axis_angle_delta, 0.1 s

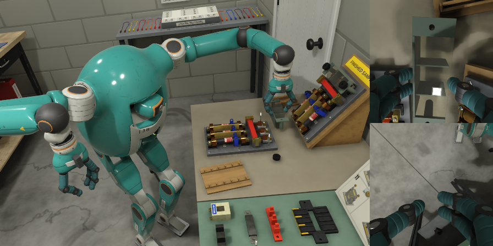R 331 -405 173, 0 0 -100, -5 100 0, 17, tips 0 -17 145, 12 16 146, -12 16 147. L 514 355 64, -1 0 -100, 75 66 -1, 43, tips 0 30 145, 12 -30 146, -12 -30 146. Base. Camera 964 -596 772, -59 56 -59, 74 66 -11

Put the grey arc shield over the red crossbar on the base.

right position: 0.0 0.0 0.0; gripper: 1.6; thumb: 0.0 0.1 0.0; index: 0.0 -0.1 0.0; middle: 0.0 -0.1 0.0
left position: -0.5 -0.7 3.4; rotation: 0.00 0.00 1.00 12.5; gripper: 2.8; thumb: 0.0 -1.1 -0.3; index: 0.0 0.8 -0.2; middle: 0.0 0.8 -0.2
base: 0.0 0.0 0.0
